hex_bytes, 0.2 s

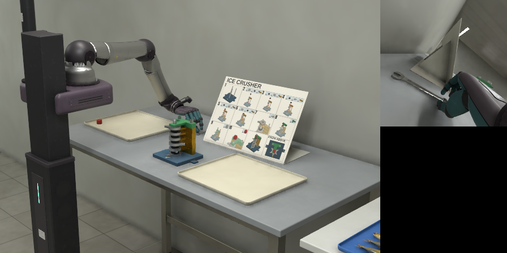R 40 791 2508, 41 80 -44, 50 -60 -63, 5, tips 15 33 124, 16 63 125, 6 44 72, -10 41 65, -22 39 59. Base. Camera 813, 0 30 95, 100 0 0

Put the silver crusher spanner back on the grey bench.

7FC7C57CE800800800E4E80080080080080080080180181080080180D800800800800800800
